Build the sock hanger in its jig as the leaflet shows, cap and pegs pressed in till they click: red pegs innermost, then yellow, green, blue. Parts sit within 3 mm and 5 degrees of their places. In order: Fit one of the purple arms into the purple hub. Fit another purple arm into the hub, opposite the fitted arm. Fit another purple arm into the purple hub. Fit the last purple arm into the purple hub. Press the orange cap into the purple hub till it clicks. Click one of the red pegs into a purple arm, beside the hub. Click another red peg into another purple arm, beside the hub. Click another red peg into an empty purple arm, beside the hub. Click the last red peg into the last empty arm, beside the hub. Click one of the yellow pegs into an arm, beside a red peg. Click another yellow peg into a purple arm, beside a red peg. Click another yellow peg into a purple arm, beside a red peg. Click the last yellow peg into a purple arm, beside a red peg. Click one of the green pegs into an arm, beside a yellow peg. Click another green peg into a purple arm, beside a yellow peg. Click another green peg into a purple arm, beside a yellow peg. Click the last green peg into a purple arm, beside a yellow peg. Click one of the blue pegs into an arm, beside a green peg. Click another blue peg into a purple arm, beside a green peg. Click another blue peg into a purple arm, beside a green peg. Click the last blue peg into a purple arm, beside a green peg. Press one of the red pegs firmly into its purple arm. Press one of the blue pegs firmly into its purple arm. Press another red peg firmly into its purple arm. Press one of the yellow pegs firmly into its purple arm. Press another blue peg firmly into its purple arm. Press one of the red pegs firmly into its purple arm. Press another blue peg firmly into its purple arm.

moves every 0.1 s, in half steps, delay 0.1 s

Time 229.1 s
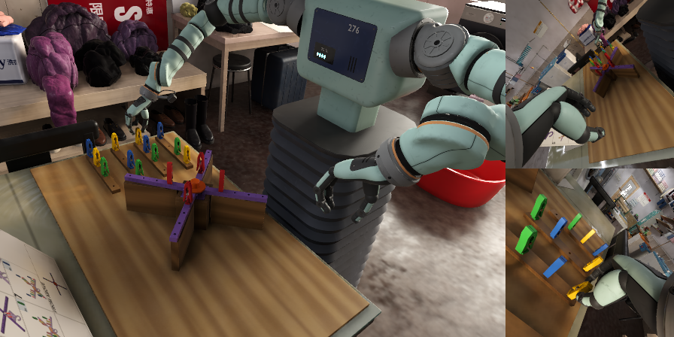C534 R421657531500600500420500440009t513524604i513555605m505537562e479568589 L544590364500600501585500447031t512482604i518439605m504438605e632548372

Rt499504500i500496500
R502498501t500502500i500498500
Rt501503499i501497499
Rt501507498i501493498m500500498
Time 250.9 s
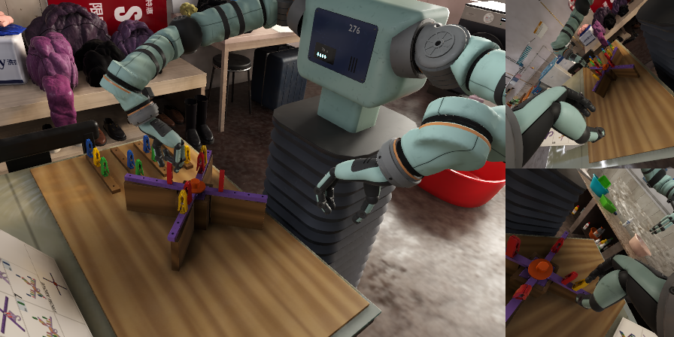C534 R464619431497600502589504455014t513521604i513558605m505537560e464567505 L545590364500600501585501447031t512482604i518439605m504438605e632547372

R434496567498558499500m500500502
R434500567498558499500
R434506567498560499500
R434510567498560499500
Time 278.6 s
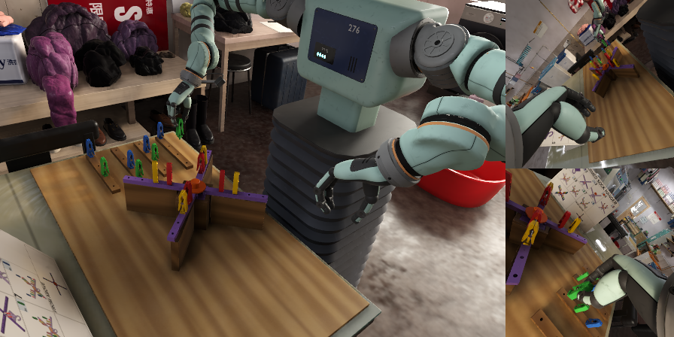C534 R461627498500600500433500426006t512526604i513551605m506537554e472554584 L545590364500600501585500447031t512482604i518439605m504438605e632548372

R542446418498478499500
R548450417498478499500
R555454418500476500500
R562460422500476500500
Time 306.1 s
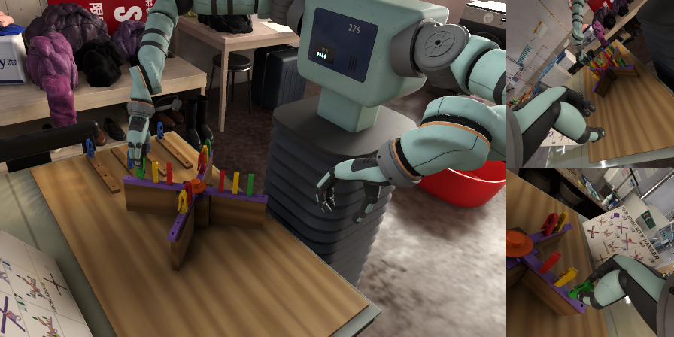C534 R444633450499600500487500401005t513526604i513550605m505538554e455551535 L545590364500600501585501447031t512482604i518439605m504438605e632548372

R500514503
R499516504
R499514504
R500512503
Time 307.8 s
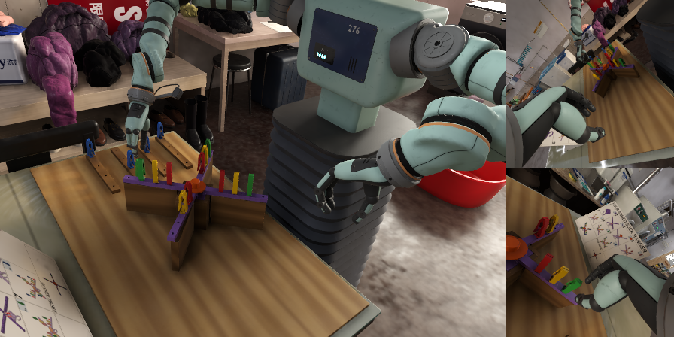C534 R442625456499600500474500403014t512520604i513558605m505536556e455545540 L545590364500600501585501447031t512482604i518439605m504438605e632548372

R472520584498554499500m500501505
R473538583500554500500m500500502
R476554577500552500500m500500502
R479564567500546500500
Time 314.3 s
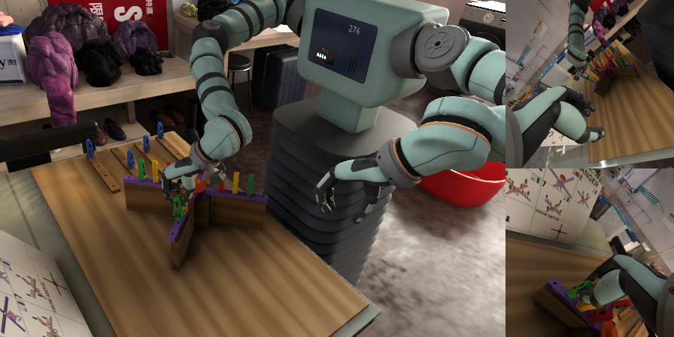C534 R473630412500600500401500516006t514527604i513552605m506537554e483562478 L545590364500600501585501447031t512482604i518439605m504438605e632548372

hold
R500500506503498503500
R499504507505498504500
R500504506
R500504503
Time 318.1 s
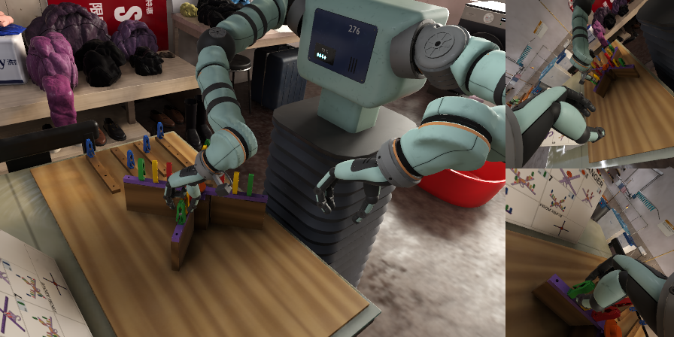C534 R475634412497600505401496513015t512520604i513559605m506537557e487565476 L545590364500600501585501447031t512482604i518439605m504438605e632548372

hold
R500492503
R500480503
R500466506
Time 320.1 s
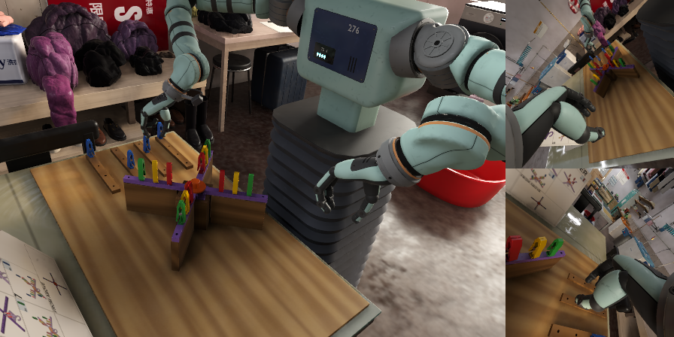C534 R447628479498600501407499465015t512520604i513559605m505537562e457550553 L545590364500600501585501447031t512482604i518439605m504438605e632548372

R461526594498482499500
R461530594498480499500
R463536592498482499500
R465540586500482497500
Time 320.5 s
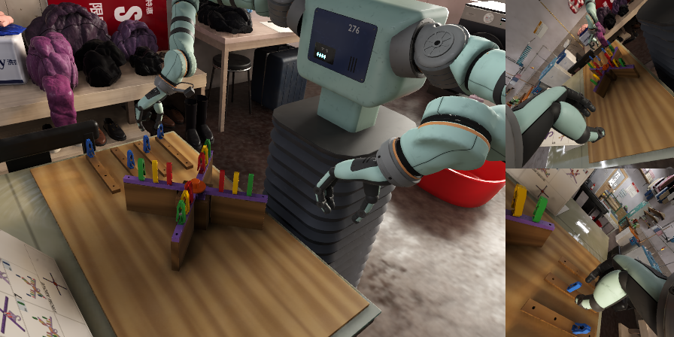C534 R438634500498600501413499451015t512520604i513559605m505537562e464546571 L545590364500600501585501447031t512482604i518439605m504438605e632548372

R470546577500484497500
R475548566498488499500
R483538541500492500500
R494526519500496500500
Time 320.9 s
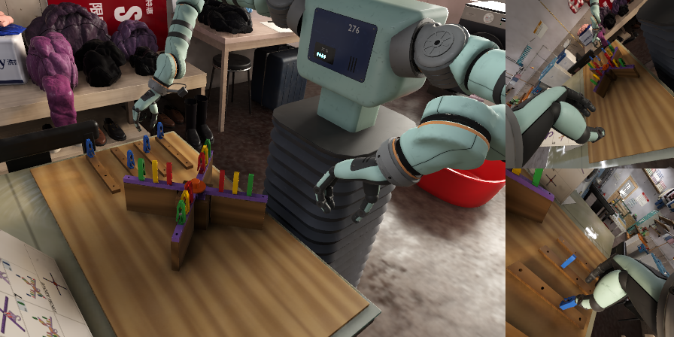C534 R431645518500600500420500440015t512520604i513559605m505537562e468547578 L545590364500600501585501447031t512482604i518439605m504438605e632548372

R499514507
R502506501
hold
hold
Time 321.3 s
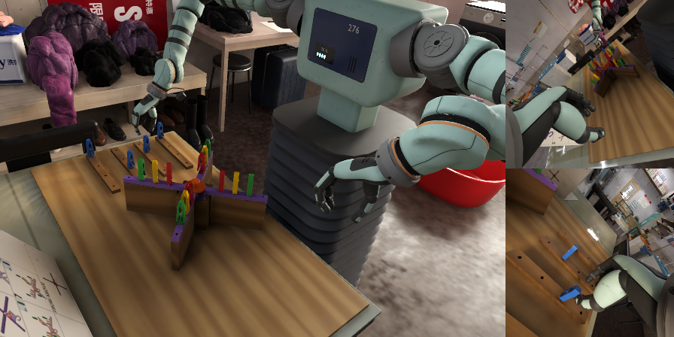C534 R430649520500600500421500439015t512520604i513559605m505537562e468550579 L544590364500600501585500447031t512482604i518439605m504438605e632548372

R503498500
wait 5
R501498498
hold
hold
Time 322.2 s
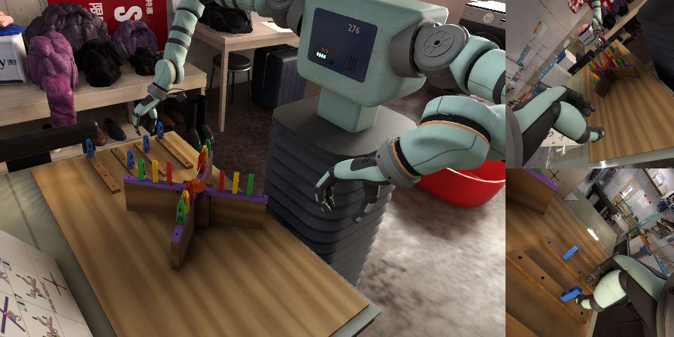C534 R430650520500600500421500439015t512520604i513559605m505537562e468550578 L545590364500600501585500447031t512482604i518439605m504438605e632548372

hold
R502506501
R503514500
R503520500
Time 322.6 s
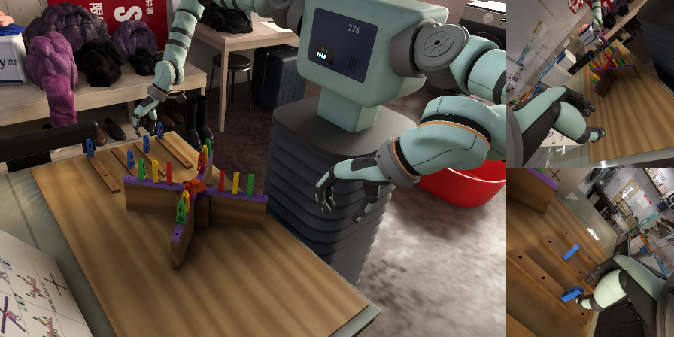C534 R430651520500600500421500439015t512520604i513559605m505537562e468551578 L545590364500600501585501447031t512482604i518439605m504438605e632548372

R502524501t501502500i500497500
R502520501t501504500i500495500e495514490
R502514501t500504500i500495500
R500506500t500504500i500495500
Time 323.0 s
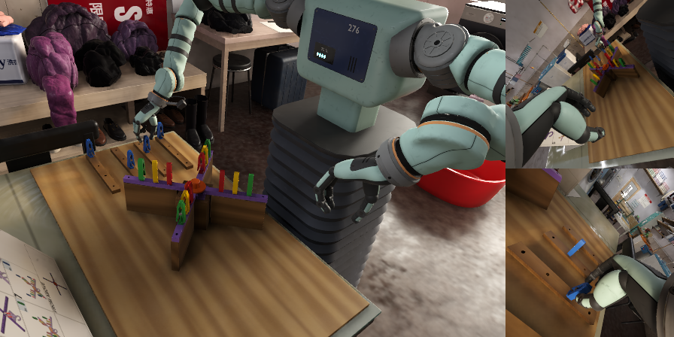C534 R430656519500600500421500439011t513522604i513556605m505537562e467555577 L545590364500600501585500447031t512482604i518439605m504438605e632548372

R502502501t500503500i500495500
Rt500503500i500494500
Rt500500499i500498499
Rt500504499i501495498m500500499
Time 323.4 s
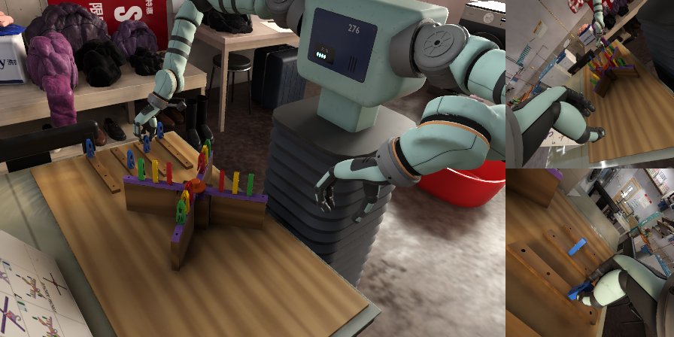C534 R430657519500600500421500439007t513525604i513552606m505537562e467556576 L545590364500600501585501447031t512482604i518439605m504438605e632548372

Rt501509498i502492497m500500497
R502496501t501511497i501491497
R502486501t501509498i501493498m500500497
R503474500t501508498m500500497
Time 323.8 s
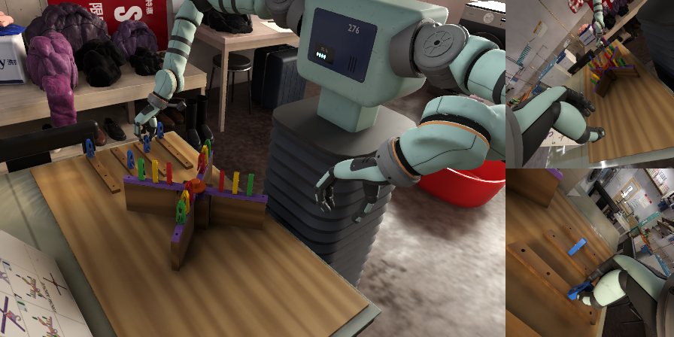C534 R430657519500600500421500439006t513525604i513551605m505537560e467556576 L544590364500600501585500447031t512482604i518439605m504438605e632548372

R509454492500498500500t500507498
R516436482500494500500m500500497
R527428465500492500500i501493498
R540426450500488500500t501506499m501500498
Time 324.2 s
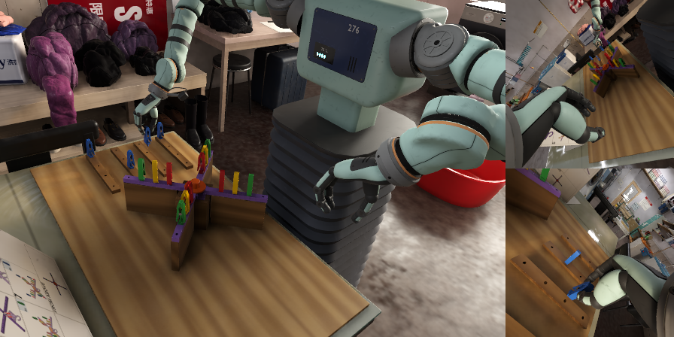C534 R432646516500600500422500437006t513525604i514551605m505537556e468548578 L545590364500600501585500447031t512482604i518439605m504438605e632548372

R548428441500486500500i500494498m501500498
R552434437498484499500
R556440435498484499500
R560444433500482500500t501507498e487482473
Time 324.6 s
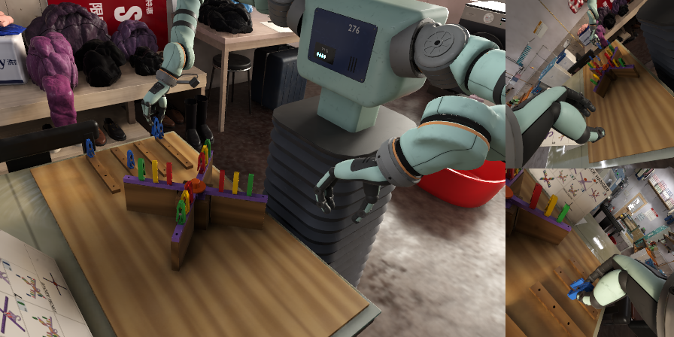C534 R443631503499600500430500429006t513525604i513551605m506537554e468541577 L545590364500600501585500447031t512482604i518439605m504438605e632548372

R563450433500482500500
R566452433500482500500
R569456435500482500500
R572458435500482497500
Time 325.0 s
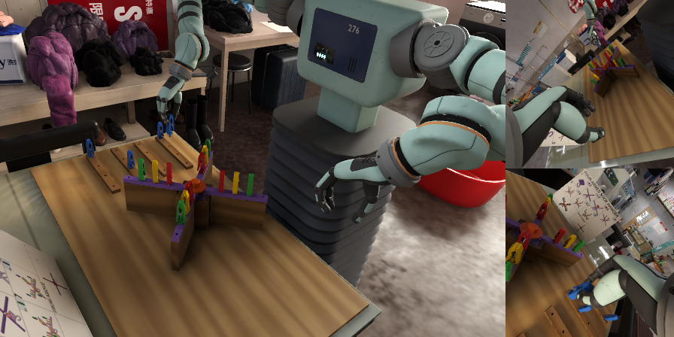C534 R457620487499600500440499420006t513526604i513551605m506537554e464538571 L545590364500600501585500447031t512482604i518439605m504438605e632548372

R573462434500480497500
R575464435500480500500e475498431
R578468438500480500500e476494424
R579472439498480499500e481500418
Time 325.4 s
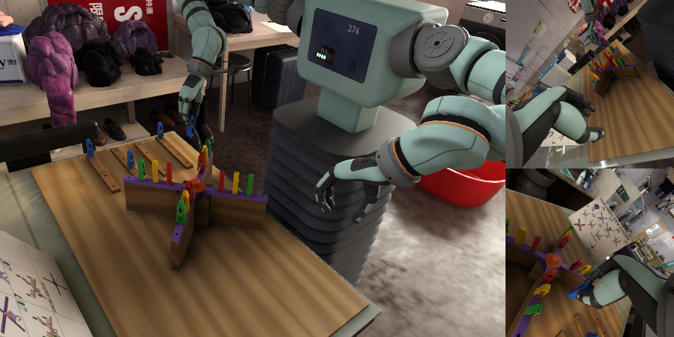C534 R474612473499600501453500412006t513526604i513551605m506537554e459537558 L545590364500600501585500447031t512482604i518439605m504438605e632548372

R584476440498480499500e484502412
R585482441500482500500e488502400
R587486443500482500500
R587494445498480499500
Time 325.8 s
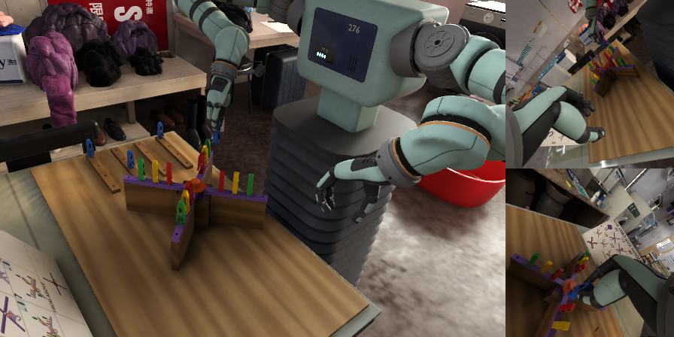C534 R492608459499600501466500406006t513526604i513551605m506537554e455537537 L545590364500600501585500447031t512482604i518439605m504438605e632548372

R587504448498480499500
R587516451497480500500
R582534457497482500500
R573550465500484500500e530554420
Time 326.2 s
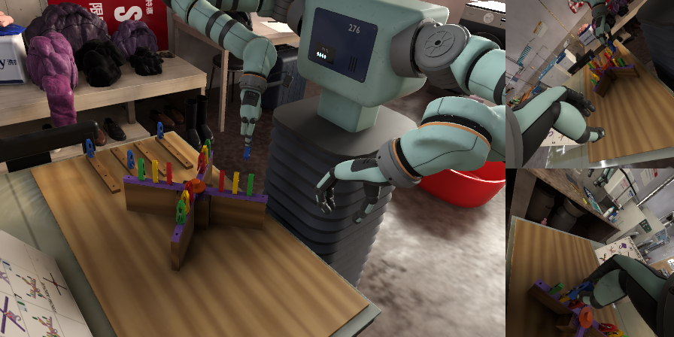C534 R512611447499600500481500402006t513526604i513551605m506537554e458542514 L545590364500600501585500447031t512482604i518439605m504438605e632548372

R554566478498488499500e527562444
R532574488498494499500
R514558496498496499500
R503534503
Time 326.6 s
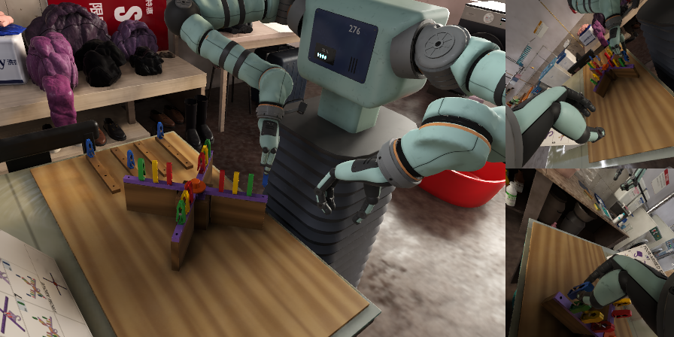C534 R522625441499600501488501401006t513526604i513551605m506537554e464555501 L545590364500600501585501447031t512482604i518439605m504438605e632548372

R500518506
R499508504
R500502503
hold
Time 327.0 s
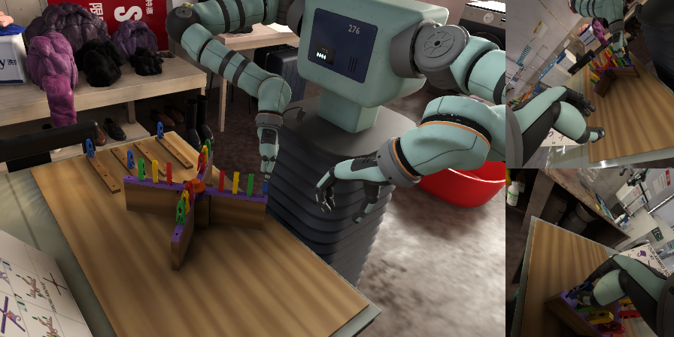C534 R522629441499600500489500401006t513526604i513551605m506537554e464561501 L545590364500600501585501447031t512482604i518439605m504438605e632548372

hold
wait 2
R500498503
R499498504t499506498
R499498504
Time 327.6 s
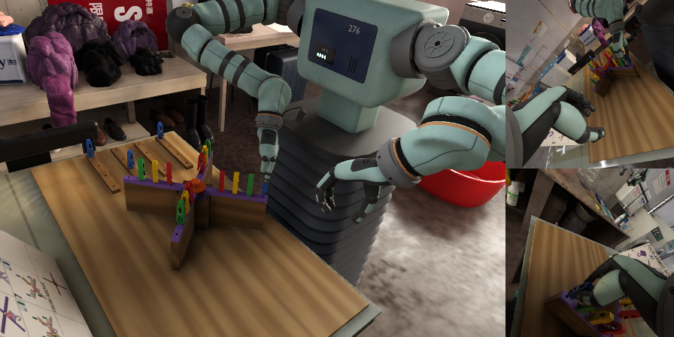C534 R522630441499600500489500401006t513526604i513551605m506537554e464561501 L545590364500600501585501447031t512482604i518439605m504438605e632548372

hold
R500498503
hold
hold
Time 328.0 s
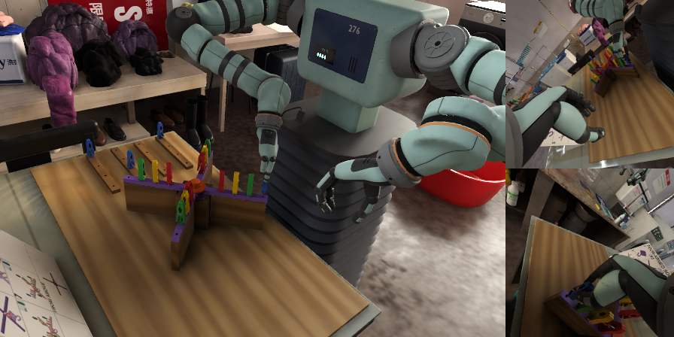C534 R522630441499600500489500401006t512526604i513551605m506537554e464561501 L545590364500600501585501447031t512482604i518439605m504438605e632548372

R500502503500504500500
R500506503498506499500
R500506503t502506499
R499506504
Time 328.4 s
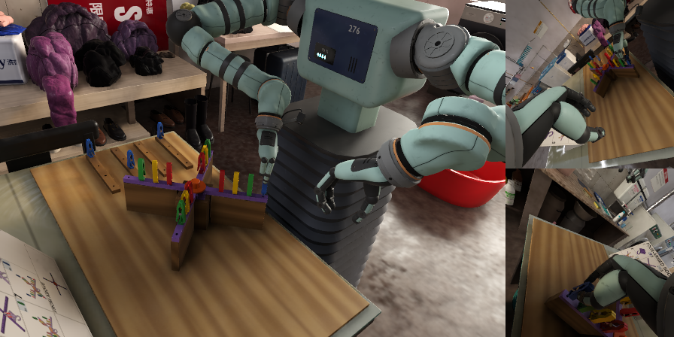C534 R522631441500600499487499401006t512526604i513551605m506537554e464562502 L545590364500600501585501447031t512482604i518439605m504438605e632548372

R499504504499500502500
R500502503
hold
hold
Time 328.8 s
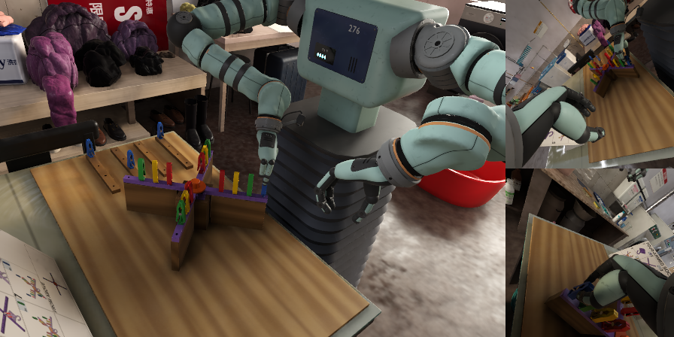C534 R522632442499600499487499401006t513525604i513551605m506537554e465564502 L545590364500600501585501447031t512482604i518439605m504438605e632548372

hold
R500500503500498500500t501513496i502488496m499500501
R500502503502496501500t502522491i504479491
R500506503t503527489i505475488m500501500
R502508501502500501500t503526489m500501499
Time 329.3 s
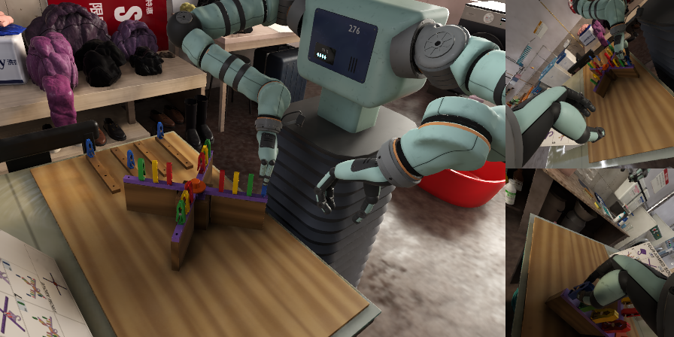C534 R522632442499600500488499401005t513526604i513551605m505537555e465563502 L545590364500600501585501447031t512482604i518439605m504438605e632548372

R500512503i505474488m500501498
R500514503
R499516504
hold
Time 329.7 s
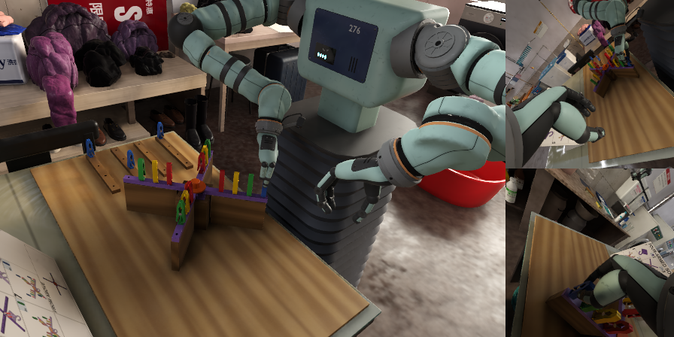C534 R522634441498600500488500401005t513527604i513551605m505538553e465564501 L545590364500600501585501447031t512482604i518439605m504438605e632548372

hold
hold
R500504503t502520492i504479491
R500500503t502516494i503483493
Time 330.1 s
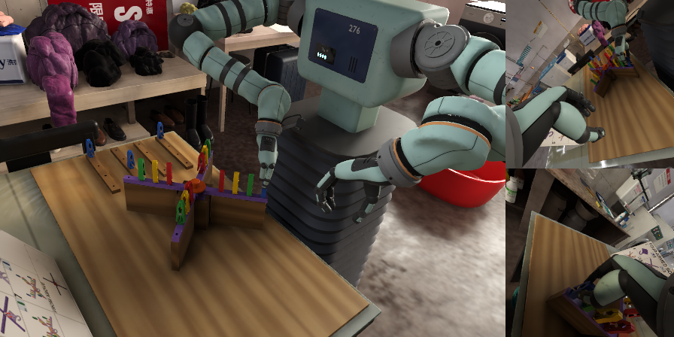C534 R522634441498600500488500401005t513527604i513551605m505538553e465565501 L545590364500600501585501447031t512482604i518439605m504438605e632548372

R500500503t501513496i502486495
R500500503t501511497i502488496
Rt501510497i502490497
Rt501509497i501491497
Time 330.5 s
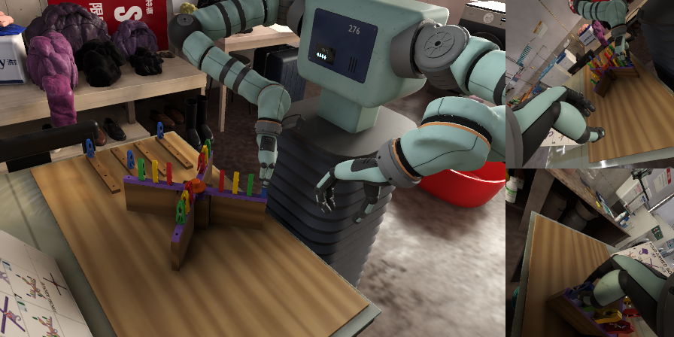C534 R522634441498600500488500401006t512526604i513551605m505538553e465565501 L545590364500600501585501447031t512482604i518439605m504438605e632548372

Rt501508498i501492498
Ri501493498
Rt501507498
R500498503
R502498501i501493498
R500498500500502500500
R500498500t501505499i501495499
Rt500502500i500498500
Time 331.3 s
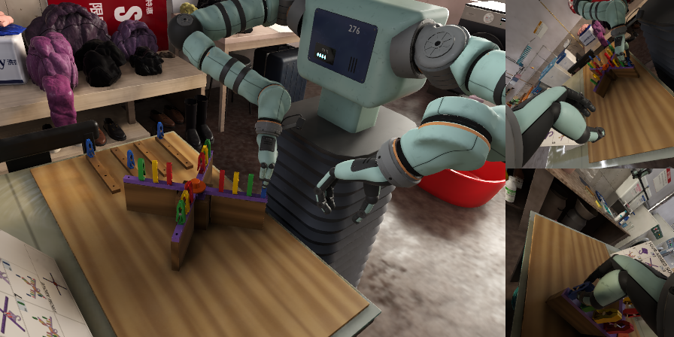C534 R522634441498600500487500401006t513526604i513551605m505538553e465565501 L545590364500600501585501447031t512482604i518439605m504438605e632548372

Rt500499500i500501500
Rt500499500i500501500
Rt500498500i500502500
Rt500498500i500503500
Rt500496500i499506500m500500501
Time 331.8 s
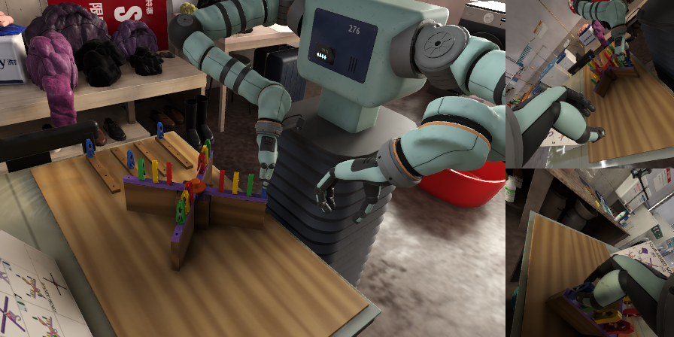C534 R522634441498600500487500401009t512523604i513553606m505538553e465565501 L545590364500600501585501447031t512482604i518439605m504438605e632548372

R500496503i500505500m500501503
Rt501499500m500499504
Rm500498507
Rm500499505
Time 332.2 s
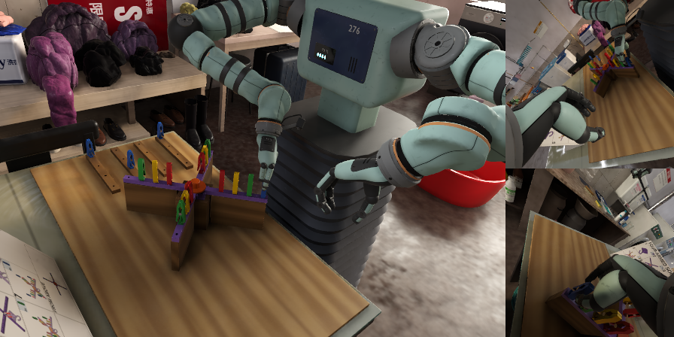C534 R522634441498600500487500401015t512520604i513558606m505538555e465565501 L545590364500600501585501447031t512482604i518439605m504438605e632548372

Rm500501503
R500494503t500499500m500500502
R500480503e498482496
R499466504e495468496
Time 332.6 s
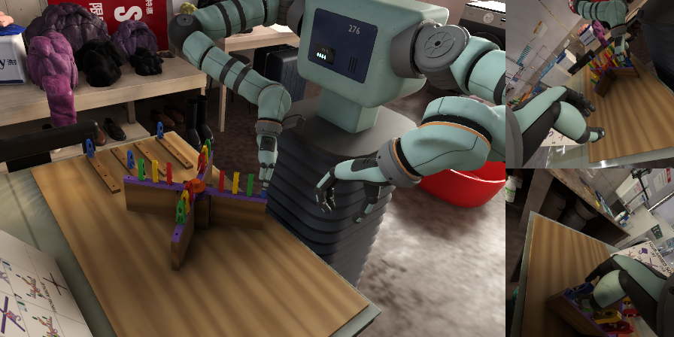C534 R522634441498600500487500401015t513521604i513559606m505537561e465564501 L545590364500600501585501447031t512482604i518439605m504438605e632548372

R482456511500504500500m500500501
R462454520500508500500
R437460533501510498500
R417468544500514500500
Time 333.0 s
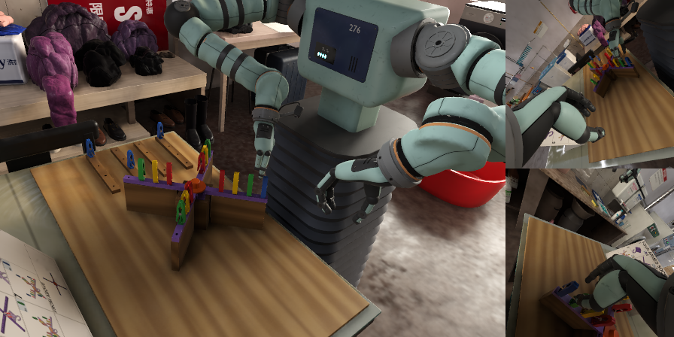C534 R518625443499600500484500401015t513520604i513559606m505537562e462556504 L545590364500600501585501447031t512482604i518439605m504438605e632548372

R410478552500516500500e471460589
R410486555500516500500
R413492557500516500500
R416496560500518500500
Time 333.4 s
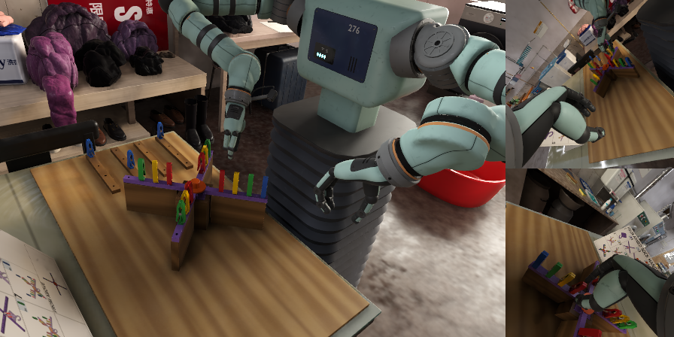C534 R498620453499600500473500404015t513520604i513559606m505537562e456548525 L545590364500600501585501447031t512482604i518439605m504438605e632548372

R418498564500518500500
R420500568502518501500e508474592
R423502574502518501500e515470587
R426506576500518500500
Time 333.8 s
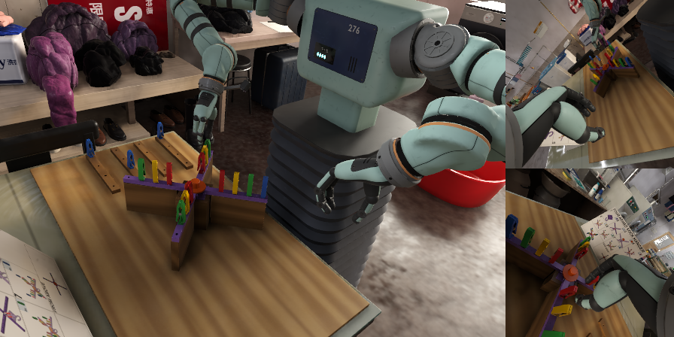C534 R480620467500600500460500408015t513520604i513559606m505537562e456543547 L545590364500600501585501447031t512482604i518439605m504438605e632548372

R431508577500518500500
R434510580500518500500
R438512584502518501500
R442514585502516501500
